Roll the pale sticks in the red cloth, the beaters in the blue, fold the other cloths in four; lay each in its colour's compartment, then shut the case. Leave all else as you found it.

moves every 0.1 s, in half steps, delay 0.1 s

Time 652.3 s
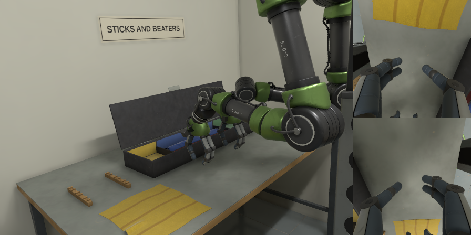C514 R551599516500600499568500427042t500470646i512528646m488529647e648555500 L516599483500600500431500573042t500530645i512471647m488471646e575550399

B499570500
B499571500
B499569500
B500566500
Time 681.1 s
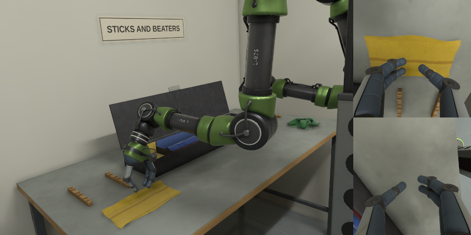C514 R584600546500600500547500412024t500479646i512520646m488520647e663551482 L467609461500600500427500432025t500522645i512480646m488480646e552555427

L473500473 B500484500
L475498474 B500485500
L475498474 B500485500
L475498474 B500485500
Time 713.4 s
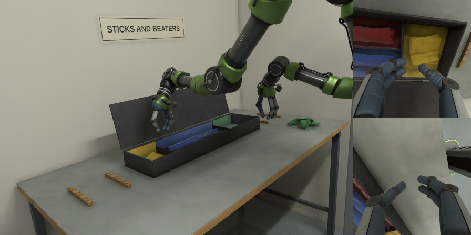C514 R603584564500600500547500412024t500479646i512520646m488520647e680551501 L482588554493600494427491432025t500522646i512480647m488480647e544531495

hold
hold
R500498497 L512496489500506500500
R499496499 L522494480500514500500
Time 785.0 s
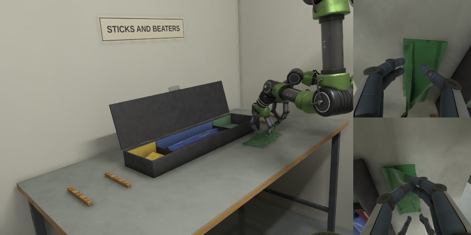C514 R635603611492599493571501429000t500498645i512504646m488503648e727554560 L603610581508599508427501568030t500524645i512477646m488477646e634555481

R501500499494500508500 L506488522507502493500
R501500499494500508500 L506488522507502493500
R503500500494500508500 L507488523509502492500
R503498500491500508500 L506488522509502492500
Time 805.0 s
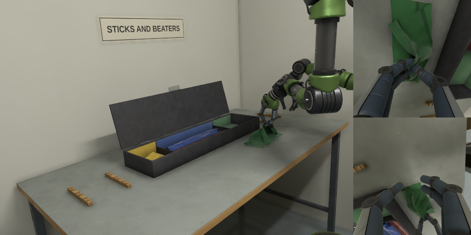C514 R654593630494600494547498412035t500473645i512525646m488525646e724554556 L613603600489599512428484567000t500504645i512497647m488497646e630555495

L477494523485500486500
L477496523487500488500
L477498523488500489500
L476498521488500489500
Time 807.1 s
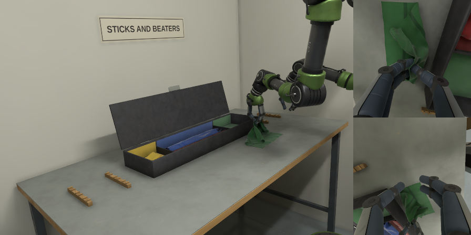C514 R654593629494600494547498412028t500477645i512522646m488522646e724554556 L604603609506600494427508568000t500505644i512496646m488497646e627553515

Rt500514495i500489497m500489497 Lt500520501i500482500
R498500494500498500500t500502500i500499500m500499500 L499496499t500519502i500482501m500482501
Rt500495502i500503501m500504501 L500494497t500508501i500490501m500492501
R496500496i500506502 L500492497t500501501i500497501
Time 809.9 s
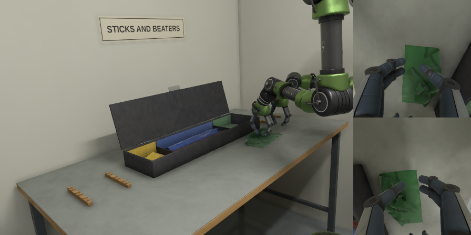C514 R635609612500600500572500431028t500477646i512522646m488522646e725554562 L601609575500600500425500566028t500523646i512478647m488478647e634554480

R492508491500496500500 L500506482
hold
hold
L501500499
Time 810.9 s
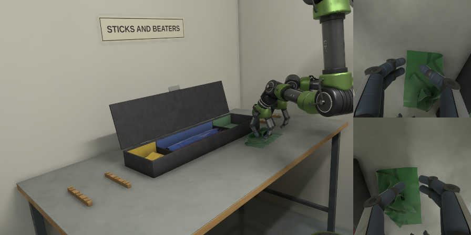C514 R634611612500600500573500432028t500477646i512522646m488522646e725554563 L600611573500600500425500566028t500523646i512478647m488478647e634554478

R497526508 L493526504
R497526508 L494526505501502501500
R498526507 L496524504
R500524506 L496522504
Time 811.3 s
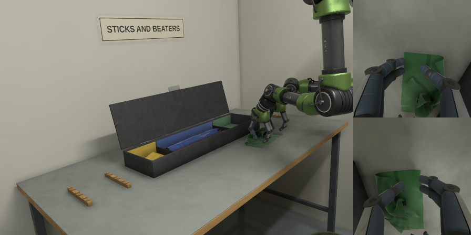C514 R633616613500600500574500432028t500477646i512522646m488522646e723554563 L599616574500600500425500566028t500523646i512478647m488478647e634554479

R501520504 L496520501
R500518503 L499518501
R500518500 L500518500
R500516500 L501516499
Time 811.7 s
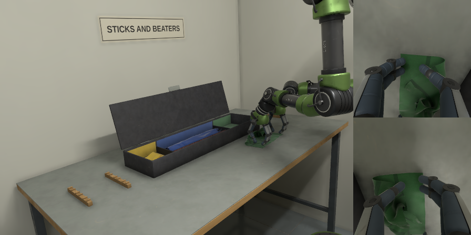C514 R633620614500600500573500432028t500477646i512522646m488522646e722555564 L598620575500600500425500566028t500523646i512478647m488478647e634554481

R501514499 L501514499
R501508499 L501510499
R501504499
hold
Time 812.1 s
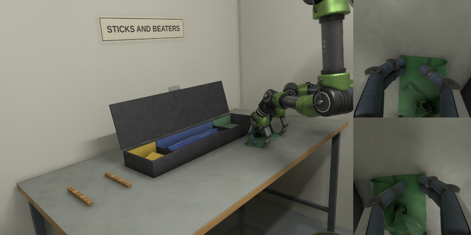C514 R633621614500600500574500432028t500477646i512522646m488522646e722555564 L598621575500600500425500566028t500523646i512478647m488478647e634554481

hold
Rt500505500i500496500m500496500 Lt500494500i500505500m500505500
hold
Rt500505500i500496500m500496500 Lt500494500i500505500m500505500
Rt500505500i500496500m500496500 Lt500494500i500505500m500505500
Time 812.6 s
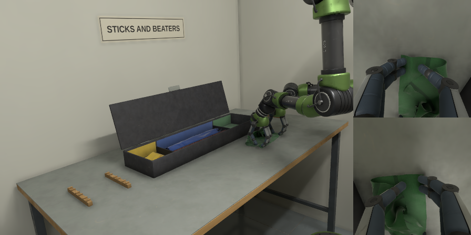C514 R633621614500600500574500432022t500480645i512519646m488519646e722555564 L598621575500600500425500566020t500519646i512482646m488482646e634554481

Rt500505500i500496500m500496500 Lt500494500i500505500m500505500
Rt500505500i500496500m500496500 Lt500494500i500505500m500505500
Rt500505500i500496500m500496500 Lt500494500i500505500m500505500
Rt500505500i500496500m500496500 Lt500494500i500505500m500505500
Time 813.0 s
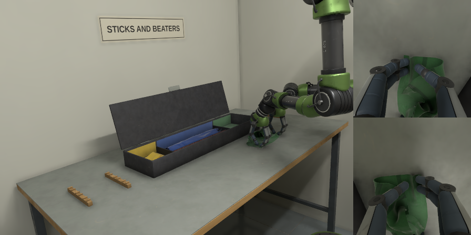C514 R633621614500600500574500432013t500485645i512515646m488516646e722555564 L598621575499600500425499566009t500513646i512487646m488486646e634555481

Rt500505500i500496500m500496500 Lt500494500i500505500m500505500
Rt500504500i500496500m500496500 Lt500494500i500505500m500505500
Rt500504500i500496500m500496500 Lt500494500i500505500m500505500
Rt500504500i500496500m500496500 Lt500499499i500506500m500505500
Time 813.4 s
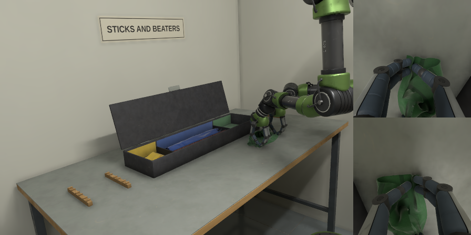C514 R633621614500600500574500432003t500491645i512511646m488511646e722555564 L598621575499600500425499566000t500507646i512491647m488491647e634554481

Rt500504500i500496500m500496500 Li500507499m500506499
Rt500503500i500495500m500495500 Li500502499m500507499
Rt500500499i500494500m500494500 Lt500492497i500506498m500505498
Rt500500499i500494499m500494499 Lt500480491i500513494m500512494
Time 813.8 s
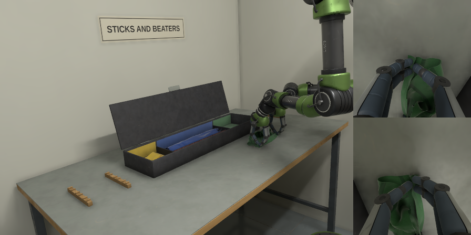C514 R633621614500600500574500432000t500492646i512508647m488509647e722555564 L598621575499600500425499566000t500509647i512493647m488495647e634554481

Ri500493499m500496499 Lt500471483i500521489m500520489
Rt500507497i500495497m500495497 L500504497t500469480i500524487m500523487
Rt500518491i500487493m500487493
Rt500527484i500480489m500479489 Lm500522487
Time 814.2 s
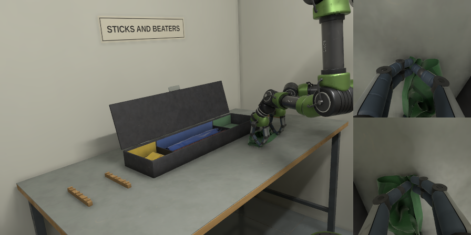C514 R633621614500600500574500432000t500490646i512505647m488507647e722555564 L598621575499600500425499566000t500506646i512494647m488495647e634555481

Rt500530481i500478487m500477487
R501502499t500528482m500478488
Rt500528483i500478488
hold
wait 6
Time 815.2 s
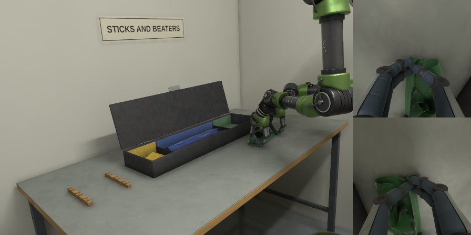C514 R633622614500600500574500432000t500493645i512505646m488504646e722555564 L598621575499600500425499566000t500506646i512494647m488495646e634554481

R501498499 L500500497
R501494499 L500496497
R501488499 L500488497
R500482500 L500482497
R500478500 L499478499
R500478500 L499478499
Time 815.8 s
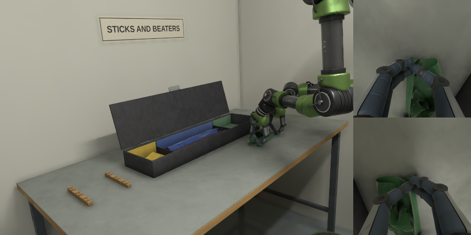C514 R633620614500600500574500432000t500493644i512505646m488504646e722555564 L598620575500600500425499566000t500506645i512494647m488495646e634554481

R500478500 L500478500
R500478500 L500480500
R500480500 L501482499
R500484500 L500486500
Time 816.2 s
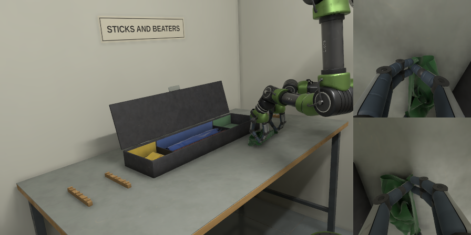C514 R632616614500600500574500432000t500493644i512505646m488504646e722555564 L598617575500600500425500566000t500506645i512494647m488495646e634554480

hold
L500496497
hold
hold
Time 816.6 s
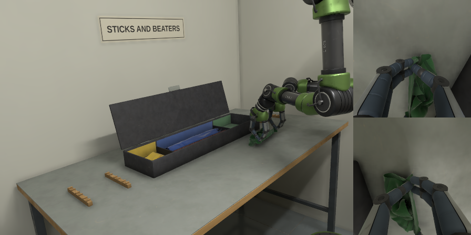C514 R632615615500600500574500432000t500493644i512505646m488504646e722555564 L598615575500600500425500566000t500506645i512494647m488495646e634554480

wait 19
R501492499 L500492500
R501482499 L499482501500502500500
R500470500501502501500 L497470503
R499462501 L497462503
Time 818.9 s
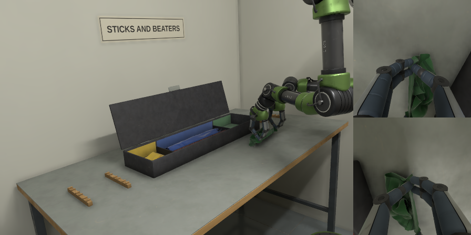C514 R632612615500600500573500432000t500493644i512505646m488504646e722555564 L597613576500600500426500567000t500506645i512494647m488495646e634554481

R499458501500504500500 L497456503
R497456500 L497454503
R497454500 L496454504
R497454500500502500500 L496454504
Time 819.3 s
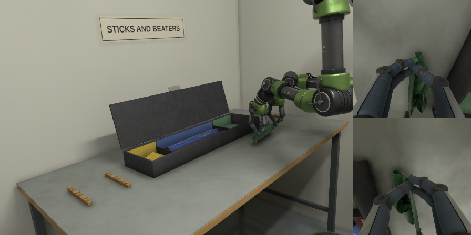C514 R632606615500600500572500431000t500493644i512505646m488504646e722555564 L597606576500600500426500567000t500506645i512494647m488496646e634555481

R499454501 L496454504
R499454501500504500500 L497454505500502500500
R499456501 L497454505
R496454501 L496454504
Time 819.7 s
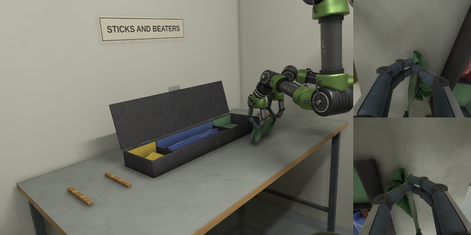C514 R631597615500600500571500430000t500493644i512505646m488504646e720555565 L596597578500600500426500568000t500506645i512494647m488496646e633555484

R494454502500502500500 L494454505
R494454502 L493454507
R496454504501504499500 L491454508
R494456505 L491454508500502500500
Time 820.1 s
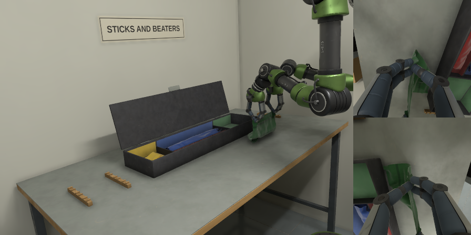C514 R630591616500600500570500429000t500493644i512505646m488504646e718555566 L595591579500600500426500568000t500506645i512494647m488496646e633555486

R493454507 L490454509
R491456508500502500500 L489454512
R491456511 L488456513
R489454512500502500500 L488456513
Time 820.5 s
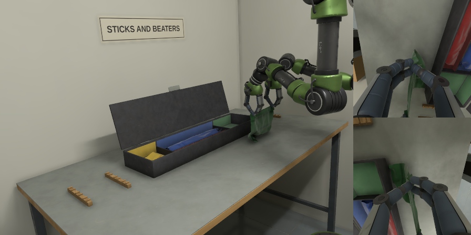C514 R628582617500600500569500428000t500493644i512505646m488504646e713555568 L592582581500600500427500568000t500506645i512494647m488496646e631555492

R489456512500502500500 L486456515500502500500
R488456511 L485456513
R488456511500502500500 L485456513
R487454512500502500500 L485456513
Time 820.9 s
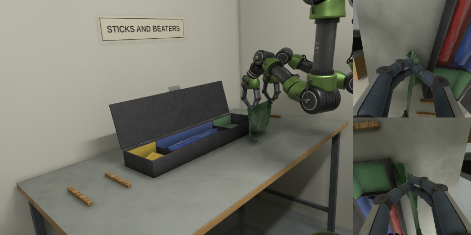C514 R626576619500600500569500427000t500493644i512505646m488504646e709555570 L590576583500600500428500569000t500506645i512494647m488496646e630555496

R488456513 L486456515500502500500
R488456513500502500500 L486456515
R488456513500502500500 L486456515
R487454512 L484456515
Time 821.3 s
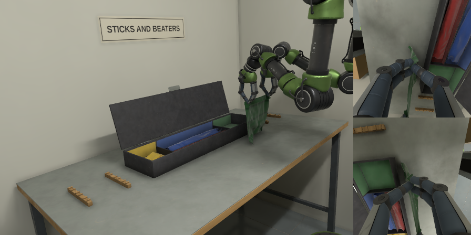C514 R624568622500600500568500426000t500493644i512505646m488504646e703555573 L587568586500600500428500569000t500506645i512494647m488496646e627555502

R488456511500502500500 L485456513
R488456511 L485456513500502500500
R487456512500502500500 L486456515
R489456512500502500500 L486458515
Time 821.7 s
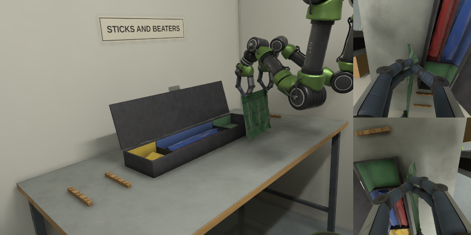C514 R622561624500600500567500426000t500493644i512505646m488504646e697554577 L585561589500600500429500570000t500506645i512494647m488496646e624554509

R491462511 L488464513
R494470508500502500500 L491472508
L496482504
hold
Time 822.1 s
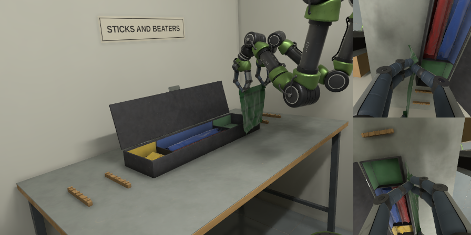C514 R620555626500600500566500425000t500493644i512505646m488504646e691553580 L582555591500600500429500570000t500506645i512494647m488496646e621552516

hold
R501498499
hold
hold
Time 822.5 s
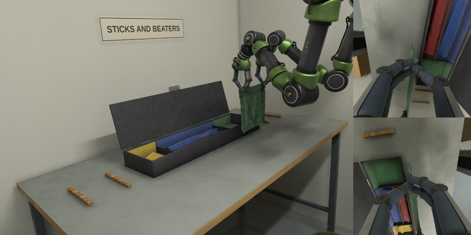C514 R620554626500600500566500425000t500493644i512505646m488504646e691553580 L582555591500600500429500570000t500506645i512494647m488496646e621552516

hold
hold
hold
hold
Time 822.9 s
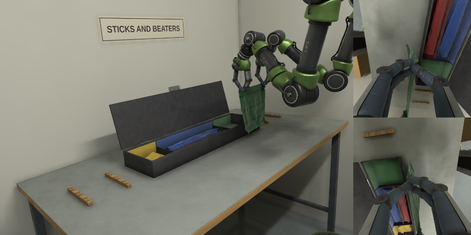C514 R620555626500600500566500425000t500493644i512505646m488504646e691553581 L582555591500600500429500570000t500506645i512494647m488496646e621552516

hold
hold
hold
hold
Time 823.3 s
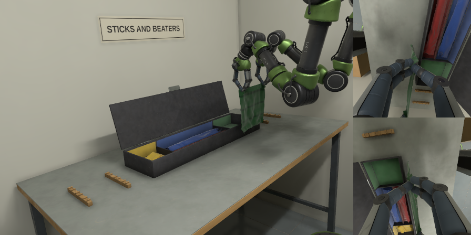C514 R620554626500600500566500425000t500493644i512505646m488504646e691553581 L582555591500600500429500570000t500506645i512494647m488496646e621552516

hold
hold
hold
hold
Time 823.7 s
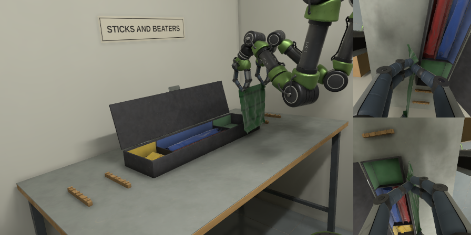C514 R620555626500600500566500425000t500493644i512505646m488504646e691553581 L582555591500600500429500570000t500506645i512494647m488496646e621552516

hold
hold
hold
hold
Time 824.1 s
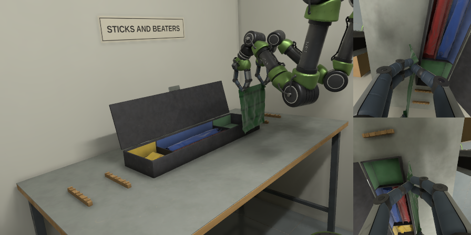C514 R620555626500600500566500425000t500493644i512505646m488504646e691553581 L582555591500600500429500570000t500506645i512494647m488496646e621552516

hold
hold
R499502501 L499504501
R496508504 L496508504
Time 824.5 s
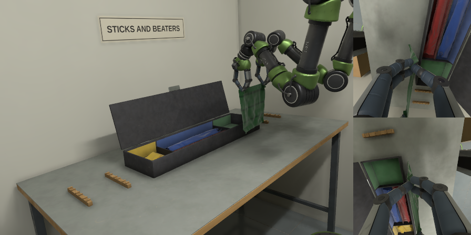C514 R620555626500600500566500425000t500493644i512505646m488504646e691553581 L582555591500600500429500570000t500506645i512494647m488496646e621552516

R490514509 L490514509
R488520513 L488518513
R485522516 L485522516
R485524516 L485524516
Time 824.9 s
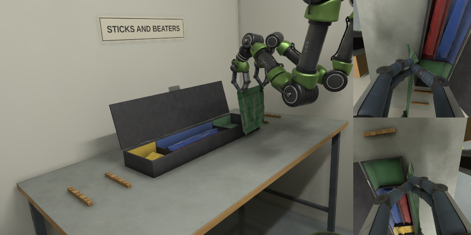C514 R617558629500600500566500425000t500493644i512505646m488504646e690552581 L580558593500600500429500570000t500506645i512494647m488496646e621552517

R491526511 L490526509
R497528503 L497528503
R509528492 L509528492
R517528483 L517528483
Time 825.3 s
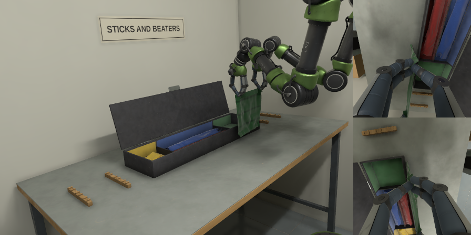C514 R616563630500600500566500425000t500493644i512505646m488504646e691553580 L579563595500600500429500570000t500506645i512494647m488496646e621553515

R520526477 L521528479
R523528474 L523528474
R523530474 L523530474
R524532473 L524530473
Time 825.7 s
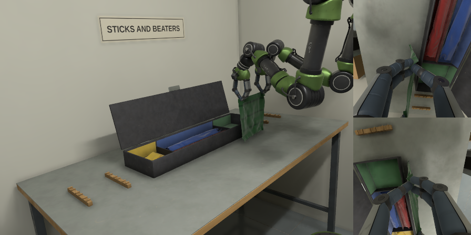C514 R619567626500600500566500425000t500493644i512505646m488504646e696554578 L582567591500600500429500570000t500506645i512494647m488496646e623554511

R526530472 L526530472
R529530472 L527530470
R529530472 L527530470
R527532470 L527530470
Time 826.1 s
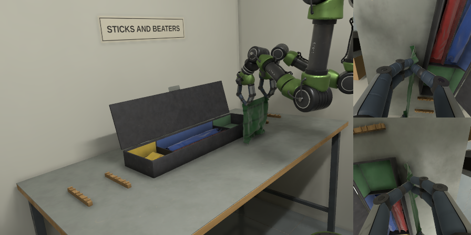C514 R623572622500600500566500425000t500493644i512505646m488504646e703555574 L586573587500600500429500570000t500506645i512494647m488496646e627555503

R526530472 L526532472
R527532470 L526532472
R527530470 L526532472
R527532470 L527530470
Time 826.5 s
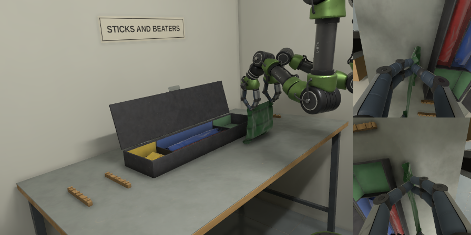C514 R628579617500600500566500425000t500493644i512505646m488504646e712555569 L591579582500600500429500570000t500506645i512494647m488496646e630555494

R526530472 L527532470
R529532472 L527530470
R527530473 L527532470
R527532470 L527530470
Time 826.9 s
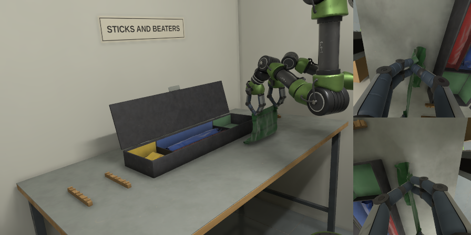C514 R632583613500600500566500425000t500493644i512505646m488504646e718555566 L595584578500600500429500570000t500506645i512494647m488496646e632555488

R526530472 L526532472
R526532472 L524530473
R526530475499500499500 L526532472499500499500
R526532472 L524532473
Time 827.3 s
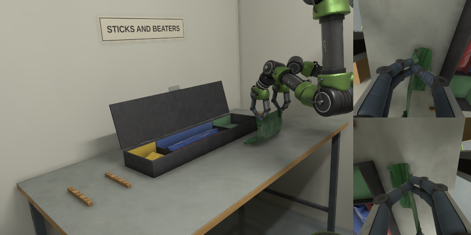C514 R637590608500600500566500425000t500493644i512505646m488504646e727554563 L600590572500600500429500570000t500506645i512494647m488496646e634554479

R524530473 L524532473497500497500
R524532473499500499500 L524532473
R526532475497500497500 L526530475
R526532475 L524530473497500497500
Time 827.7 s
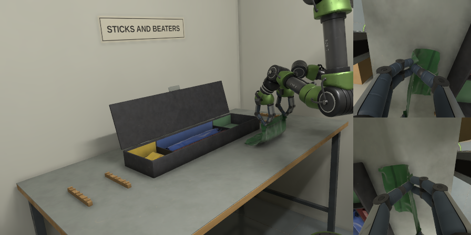C514 R641595603501600499566498425000t500493644i512505646m488504646e732553562 L604595568501600499429502570000t500506645i512494647m488496646e635553473

R526530475497500497500 L523530474
R523530474 L523530474497500497500
R523530474496500498500 L523532474497500497500
R523532474 L524532476
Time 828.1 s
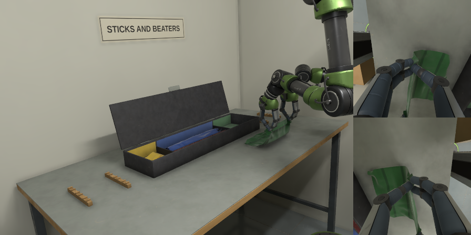C514 R645601599503600498566496425000t500493644i512505646m488504646e737551561 L608601564503600497429504570000t500506645i512494647m488496646e635552469

R524532476496500498500 L524532476497500497500
R524532476497500497500 L523530474
R524530476 L523530474497500497500
R523530474497500497500 L524532473
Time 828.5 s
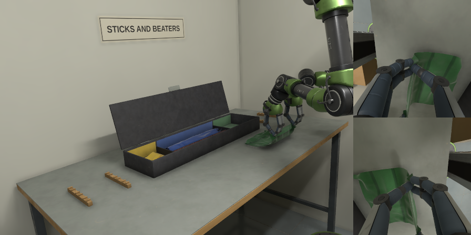C514 R649606595504600496566494425000t500493644i512505646m488504646e741550561 L612606560504600496429506570000t500506645i512494647m488496646e635551464

R523530474 L523532474497500497500
R523532474497500497500 L523530474497500497500
R521530479497500497500 L520528477497500497500
R520528480496500498500 L520526480497500497500
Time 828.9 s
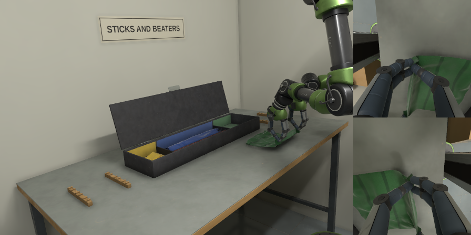C514 R653611591506600494566492425000t500493644i512505646m488504646e744549561 L615611556506600495429508570000t500506645i512494647m488496646e634550462

R517524483495500497500 L517526483495500497500
R515522484 L515524484495500497500m500521488
R514522485496500496500 L514522485496500496500
R514522485 L514520485496500496500
